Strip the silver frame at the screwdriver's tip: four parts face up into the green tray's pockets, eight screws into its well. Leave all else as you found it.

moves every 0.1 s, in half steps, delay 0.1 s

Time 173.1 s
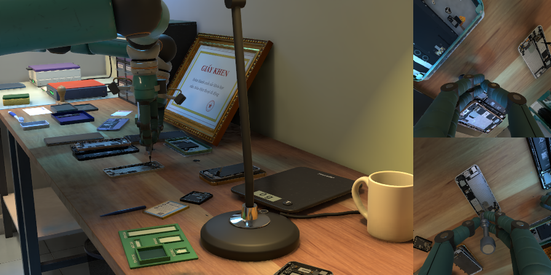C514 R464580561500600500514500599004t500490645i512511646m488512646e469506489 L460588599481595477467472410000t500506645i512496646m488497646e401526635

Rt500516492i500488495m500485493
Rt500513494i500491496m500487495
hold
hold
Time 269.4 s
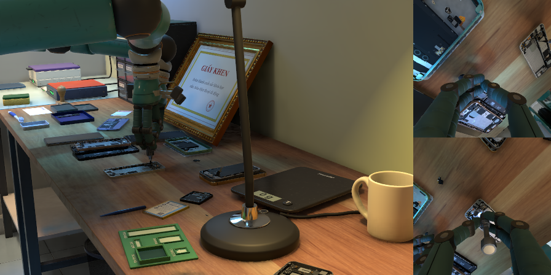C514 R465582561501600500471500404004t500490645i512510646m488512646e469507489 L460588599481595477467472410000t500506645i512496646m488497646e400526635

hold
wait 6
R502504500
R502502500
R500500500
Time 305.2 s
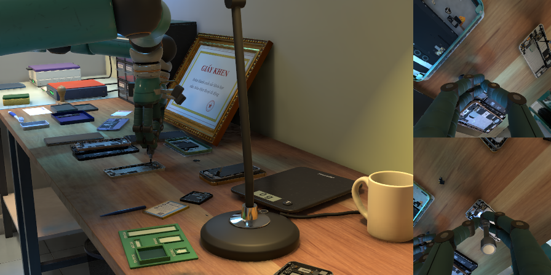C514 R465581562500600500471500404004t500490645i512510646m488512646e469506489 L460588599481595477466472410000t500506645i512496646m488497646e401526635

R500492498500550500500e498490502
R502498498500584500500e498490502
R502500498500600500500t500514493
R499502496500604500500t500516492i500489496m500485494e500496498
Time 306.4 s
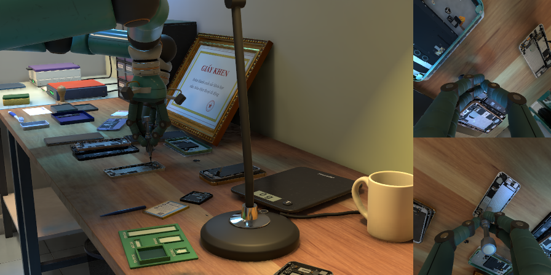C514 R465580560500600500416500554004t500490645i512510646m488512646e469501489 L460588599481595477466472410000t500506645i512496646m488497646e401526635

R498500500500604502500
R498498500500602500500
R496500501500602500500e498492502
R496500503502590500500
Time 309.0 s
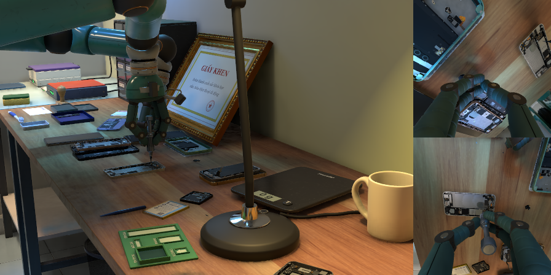C514 R464580561500600500588500547004t500490645i512510646m488512646e468497491 L460588599481595477467472410000t500506645i512496646m488497646e401526635

R503500504500606500500
R502500502500606500500e497490507
R502500502502606500500
R502498502502606500500e494486503
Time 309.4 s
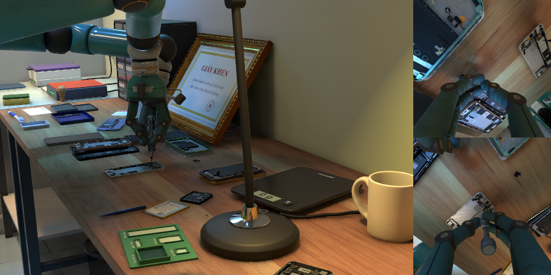C514 R464580562500600500593499462004t500490645i512510646m488512646e467494492 L460588599481595477466472410000t500506645i512496646m488497646e400525635

R502502500500598502500
R500502502500562500500
R500506502
R500510500500504500500t500517491i500489495m500484493
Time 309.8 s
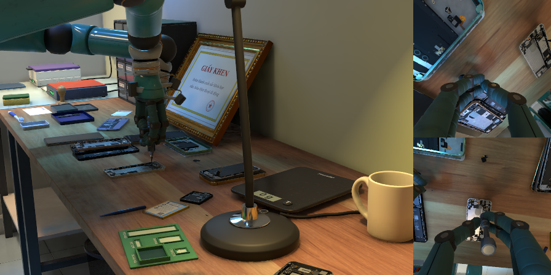C514 R464580562500600500558500419004t500490645i512510646m488512646e466493493 L460588599481595477467472410000t500506645i512496646m488497646e401526636

R500510500t500513494i500492497m500487495
R500508500
hold
R500504498
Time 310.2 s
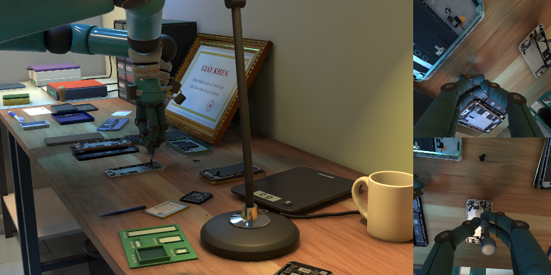C514 R464582562500600500557500418004t500490645i512511646m488512646e467494494 L460588599481595477467472410000t500506645i512496646m488497646e401526635

R500504500
hold
hold
hold
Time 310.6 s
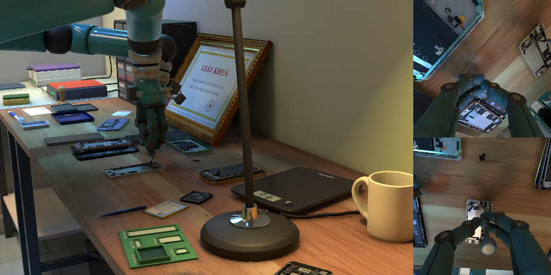C514 R464583562500600500558500418004t500490645i512511646m488512646e467494494 L460588599481595477467472410000t500506645i512496646m488497646e401526635

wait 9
R500496500
R500492500
R500492500
Re498492500
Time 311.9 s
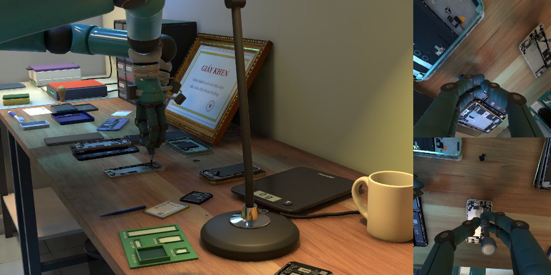C514 R464582562500600500558500418004t500490645i512511646m488512646e467494493 L460588599481595477467472410000t500506645i512496646m488497646e401526635

hold
R500500498
R500504498
R502502500
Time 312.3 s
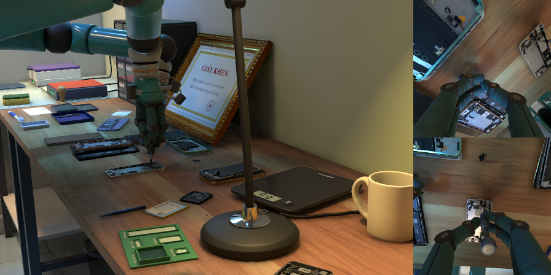C514 R464582562500600500558500418004t500490645i512511646m488512646e466493493 L460588599481595477466472410000t500506645i512496646m488497646e401526635

R500504500
R500504500
R500504500
R500504500
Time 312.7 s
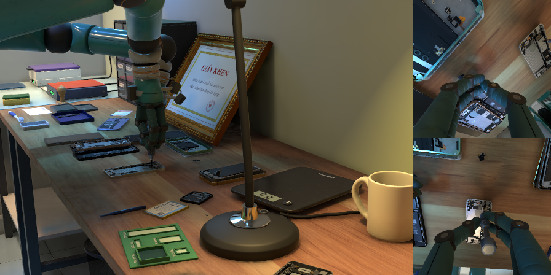C514 R464582562500600500558500418004t500490645i512511646m488512646e466494494 L460588599481595477466472410000t500506645i512496646m488497646e401526635

Rt500514493i500491496m500486494
Rt500516492i500489496m500484493
Rt500518491i500488495m500483492
Rt500519490i500487495m500482492
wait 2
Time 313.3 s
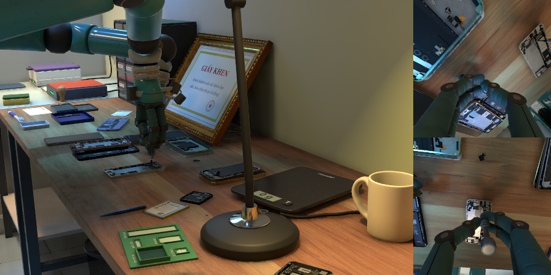C514 R464582562500600500558500418004t500490645i512510646m488512646e466494494 L460588599481595477467472410000t500506645i512496646m488497646e400526635

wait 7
R500504500500470500500
R498504500500438500500
R498504498500416500500e504510497
R497504496498404500500
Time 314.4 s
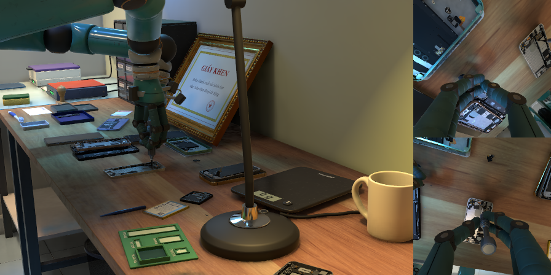C514 R464582562500600500579500438004t500490645i512510646m488512646e467495493 L460588599481595477466472410000t500506645i512496646m488497646e401526635

R497504496498398500500
R497504496498396500500e503508493
R497504496498396500500
R497504496498396500500
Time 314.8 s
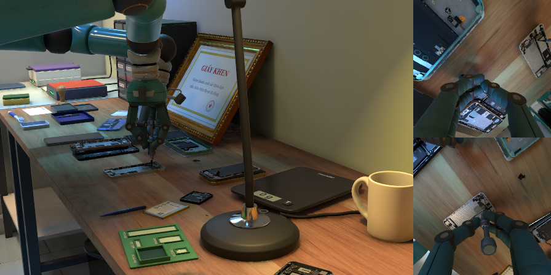C514 R464582562500600500600500507004t500490645i512510646m488512646e468497492 L460588599481595477467472410000t500506645i512496646m488497646e401526635

R499504496500396500500e503510493
R499504496500402500500
R499504496498438500500
R500504498498476500500
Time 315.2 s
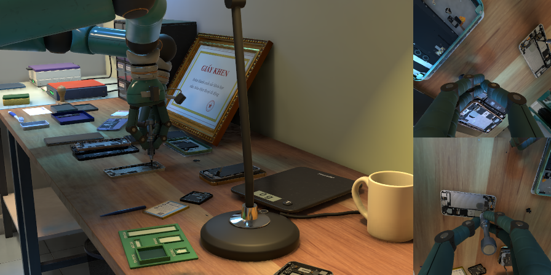C514 R464582561501600500571499570004t500490645i512510646m488512646e468499491 L460588599481595477466472410000t500506645i512496646m488497646e401526635

hold
hold
hold
hold
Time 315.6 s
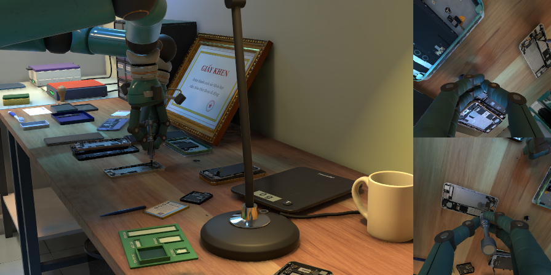C514 R464582561501600500568500574004t500490645i512510646m488512646e468499491 L460588599481595477466472410000t500506645i512496646m488497646e401526635

hold
hold
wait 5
R500498498
R500494498
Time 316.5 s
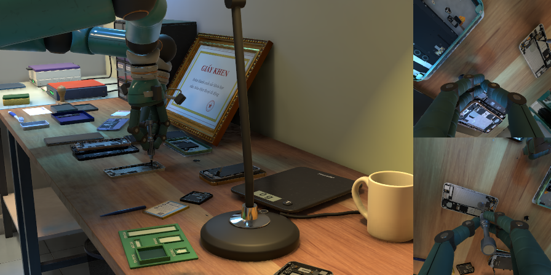C514 R464582561501600500568500573004t500490645i512510646m488512646e468499491 L460588599481595477466472410000t500506645i512496646m488497646e401526635

Rt500517492i500489495m500484493
Rt500513494i500492497m500487495
hold
R498500500
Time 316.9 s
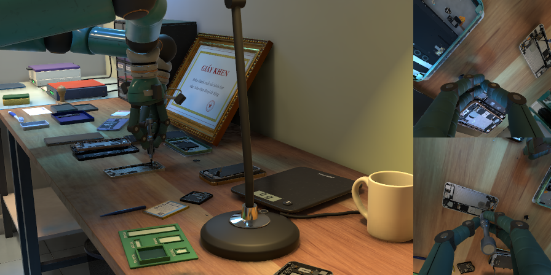C514 R464582561500600500568500573004t500490645i512510646m488512646e468498490 L460588599481595477466472410000t500506645i512496646m488497646e401526635

hold
R500502500
R500504500
R500506500
hold
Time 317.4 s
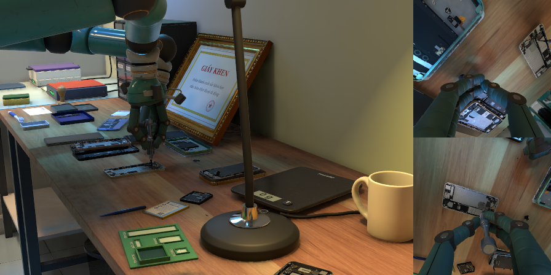C514 R464582561500600500568500574004t500490645i512510646m488512646e468499491 L460588599481595477466472410000t500506645i512496646m488497646e401526635

R500504500
Rt500515492i500490495m500485493
Rt500514493i500491496m500486494
Rt500516492i500489495m500484493
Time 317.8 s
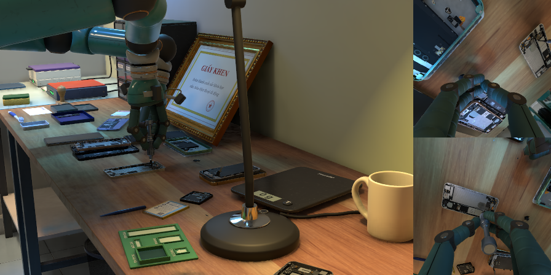C514 R464582561501600500568500574004t500490645i512510646m488512646e468499491 L460588599481595477467472410000t500506645i512496646m488497646e401526635

Rt500518491i500488495m500483493
Rt500519490i500487494m500482492
hold
hold
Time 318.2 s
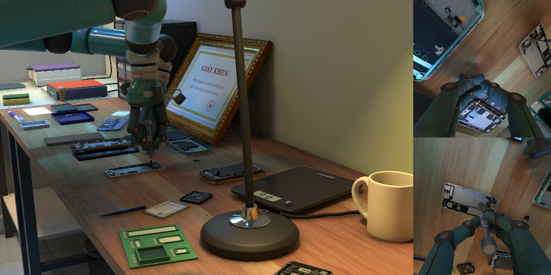C514 R464582561501600500568500574004t500490645i512510646m488512646e468499491 L460588599481595477467472410000t500506645i512496646m488497646e401526635

hold
hold
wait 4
R500500498
R500498498
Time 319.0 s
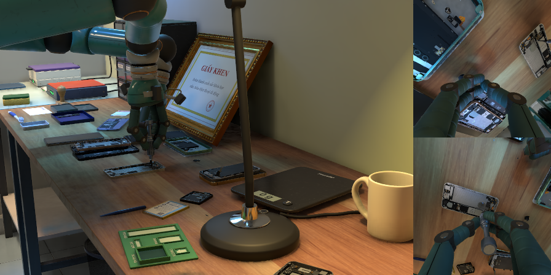C514 R464582561501600500568500574004t500490645i512510646m488512646e468499491 L460588599481595477466472410000t500506645i512496646m488497646e401526635

R500498500t500517492i500489496m500484493
Rt500513494i500492497m500487494
R500500502
R500502500
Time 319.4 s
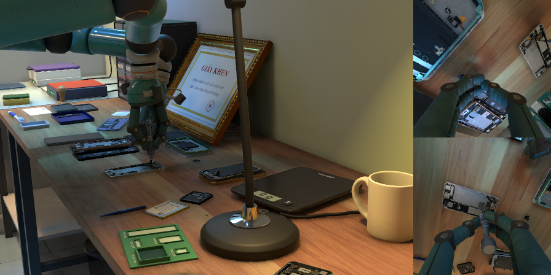C514 R464582561500600500568500574004t500490645i512510646m488512646e468499490 L460588599481595477466472410000t500506645i512496646m488497646e401526635

R500504500
R500504500
hold
Rt500515493i500490496m500485494
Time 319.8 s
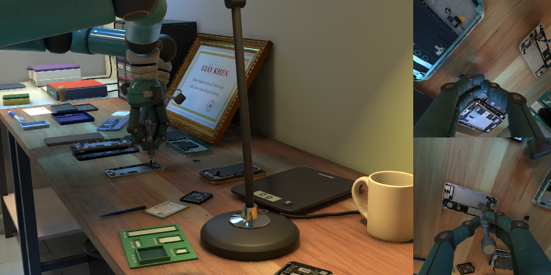C514 R464582561501600500568500574004t500490645i512510646m488512645e468499491 L460588599481595477466472410000t500506645i512496646m488497646e401526635

Rt500517491i500489495m500484493
Rt500519490i500487494m500482492
hold
hold
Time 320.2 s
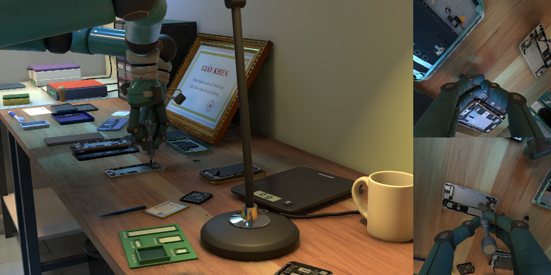C514 R464582561501600500568500574004t500490645i512510646m488512645e468499491 L460588599481595477467472410000t500506645i512496646m488497646e401526635

hold
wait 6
R500500500
R500498500
Rt500517492i500489495m500484493
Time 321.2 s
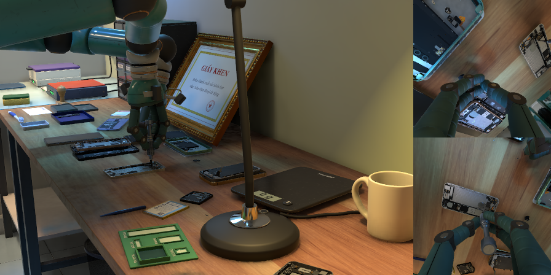C514 R464582561500600500568500574004t500490645i512510646m488512645e468499491 L460588599481595477466472410000t500506645i512496646m488497646e401526635

Rt500513494i500492497m500487495
R500500500
R500502500
R500504500
R498504500
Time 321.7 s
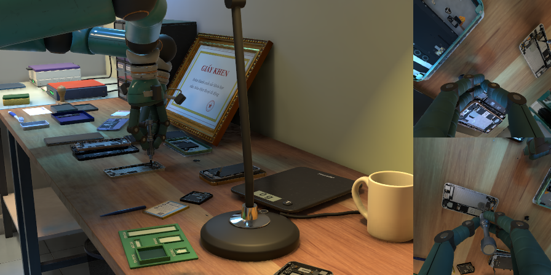C514 R464582561501600500568500574004t500490645i512510646m488512646e468499491 L460588599481595477466472410000t500506645i512496646m488497646e401526635

Rt500514493i500491496m500486494
R500504498t500516492i500489495m500484493
Rt500518491i500488495m500483493
Rt500519490i500487494m500482492
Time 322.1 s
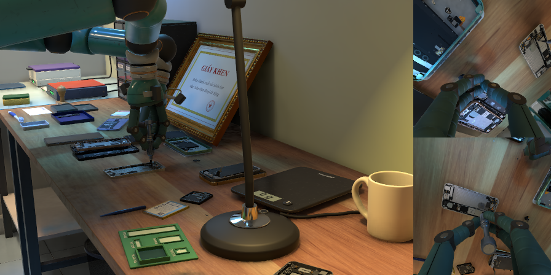C514 R464582561501600500568500573004t500490645i512510646m488512646e468499491 L460588599481595477467472410000t500506645i512496646m488497646e401526635

hold
hold
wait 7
R500504498500470502500e500500500
R500504498500438502500
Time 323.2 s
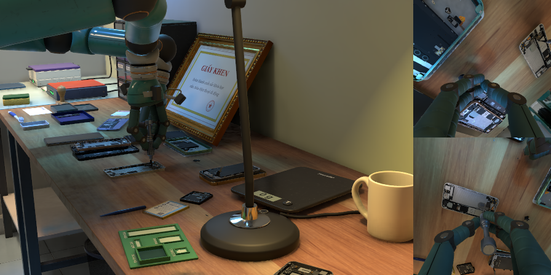C514 R463582561500600500566500575004t500490645i512510646m488512645e468499490 L460588599481595477466472410000t500506645i512496646m488497646e401526635

R502504498498416500500
R502504498498404500500e502510500
R502504498498396500500
R504504497500394500500e501504496
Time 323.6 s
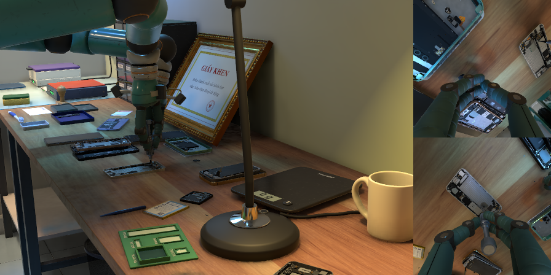C514 R464582561500600500509500600004t500490645i512510646m488512645e468500490 L460588599481595477466472410000t500506645i512496646m488497646e401526635

R504506497500394500500
R504506497498394500500
R504504497498394498500e502508498
R502504500500402500500
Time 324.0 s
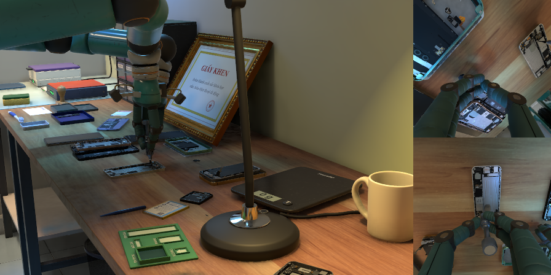C514 R464582560500600500437500578004t500490645i512510646m488512645e469502489 L460588599481595477466472410000t500506645i512496646m488497646e401526635

R502506500500438500500
hold
hold
R500506498498498500500
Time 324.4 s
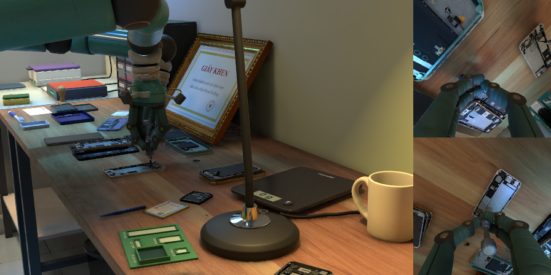C514 R465582560500600500413500550004t500490645i512510646m488512645e469502489 L460588599481595477466472410000t500506645i512496646m488497646e401526635

hold
hold
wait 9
R500504498500496500500
R500504500500472500500
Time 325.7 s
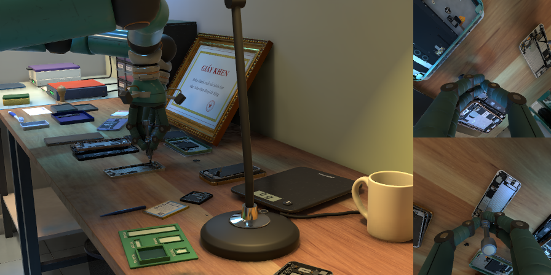C514 R465582560500600500413500549004t500490645i512510646m488512645e469502489 L460588599481595477466472410000t500506645i512496646m488497646e401526635

R502504500500442500500e500504502
R502504500498418500500
R502504500498404500500
R502504502498398500500e500504502
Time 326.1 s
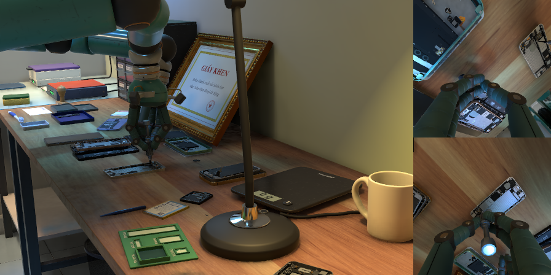C514 R465582560500600500401500514004t500490645i512510646m488512645e469503489 L460588599481595477466472410000t500506645i512496646m488497646e401526635

R502504502500396500500
R500504502500394500500
R500504502500394498500e500504502
R500504502500396498500
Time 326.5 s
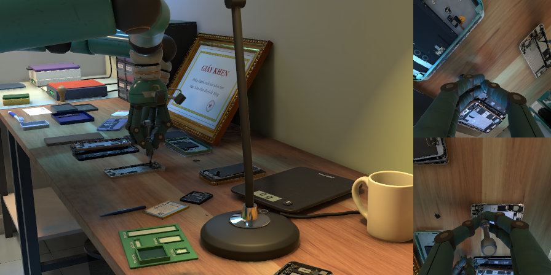C514 R465582561500600500424500435004t500490645i512510646m488512645e469505489 L460588599481595477466472410000t500506645i512496646m488497646e401526635

R500504502498404500500
R500504500498438500500
hold
hold
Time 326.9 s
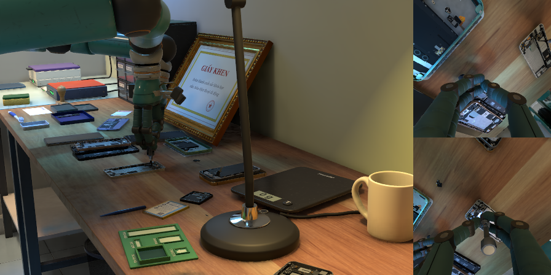C514 R465582561500600500470500405004t500490645i512510646m488512645e469506489 L460588599481595477466472410000t500506645i512496646m488497646e401526635

R500504500
hold
hold
hold
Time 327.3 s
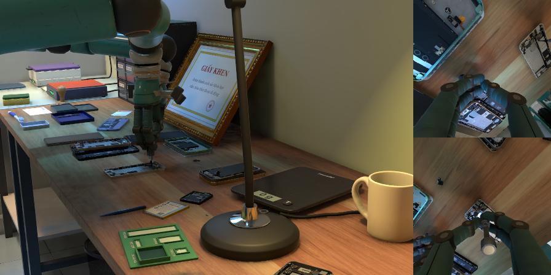C514 R465582561500600500470500405004t500490645i512510646m488512645e469506489 L460588599481595477466472410000t500506645i512496646m488497646e401526635

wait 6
R500502500
R500498500
hold
Rt500517492i500490496m500484493
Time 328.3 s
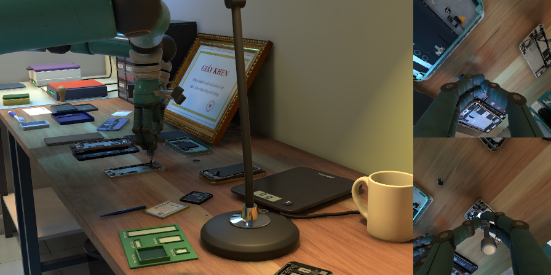C514 R465582561500600499470500405004t500490645i512510646m488512645e469506489 L460588599481595477467472410000t500506645i512496646m488497646e401526635

R498500500t500513494i500493497m500487494
R498502500
R500504500
R500504500i500492497
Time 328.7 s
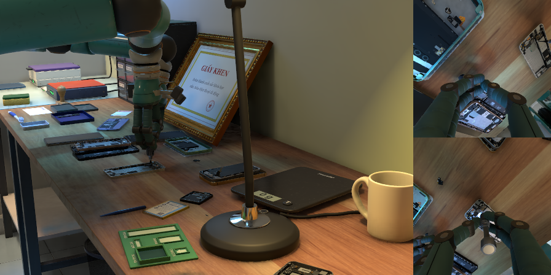C514 R465582561500600500470500405004t500490645i512510646m488512645e469506489 L460588599481595477466472410000t500506645i512496646m488497646e401526635

R500504500t500514494i500491497m500486494
Rt500516492i500490496m500484493
Rt500518491i500488495m500483492
Rt500519490i500487495m500482492
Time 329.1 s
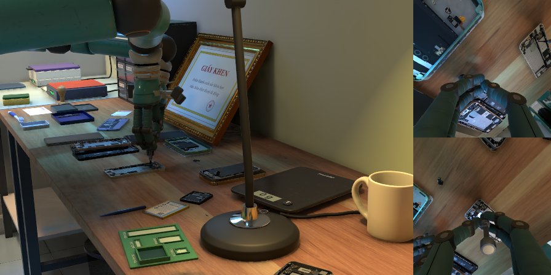C514 R465582561500600500470500405004t500490645i512510646m488512645e469506489 L460588599481595477466472410000t500506645i512496646m488497646e401526635

hold
Ri500488495
hold
hold
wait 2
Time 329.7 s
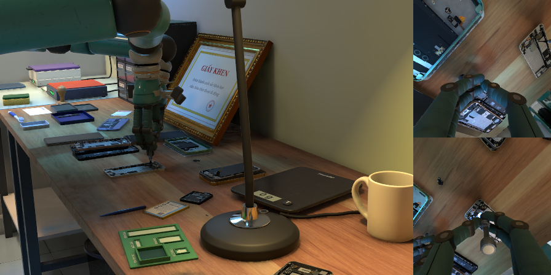C514 R465582561500600500470500405004t500490645i512510646m488512645e469506489 L460588599481595477466472410000t500506645i512496646m488497646e401526635

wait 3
R500500500
R500496500
R500496500
R500496500t500514494i500492497m500486495
